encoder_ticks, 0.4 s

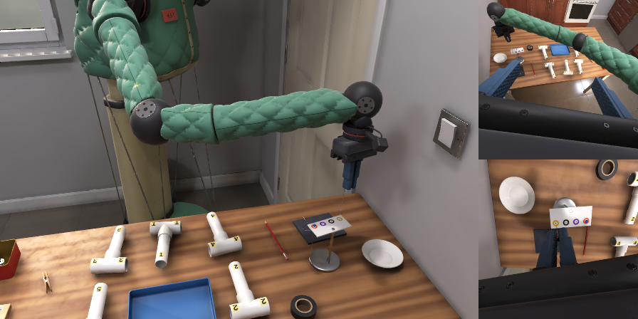R joints 60 37 -50 74 -128 102 53, 949 -385 1051, 5 -14 -99, -48 -87 10, 6. L joints 167 37 -135 143 -17 1 -25, 464 -39 1500, 30 -81 -50, -94 -34 -1, 110. Torso joints 839. Camera 1092 -1199 1590, -42 75 -51, 87 49 0
2730,2466,1474,2892,593,3211,2649,6,3942,2465,515,3676,1854,2065,1759,110,839

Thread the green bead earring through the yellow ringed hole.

2731,2466,1474,2892,593,3211,2649,5,3942,2465,515,3676,1854,2065,1759,110,839
